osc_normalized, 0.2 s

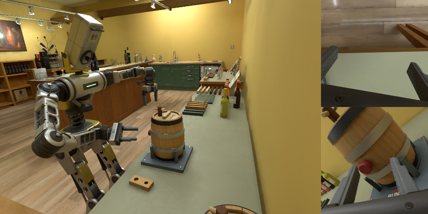R 408 -68 144, 95 32 -2, 26 -82 -51, 50. L 330 310 203, 0 0 -100, 26 97 0, 110. Base. Camera 856 -791 554, -36 88 -31, 93 37 -5

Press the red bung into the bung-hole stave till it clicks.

[-0.034, -0.083, 0.026, 0.010, -0.024, 0.110, 0.10, 0.000, 0.000, 0.000, 0.000, 0.000, 0.000, -1.00, 0.000, 0.000, 0.000]
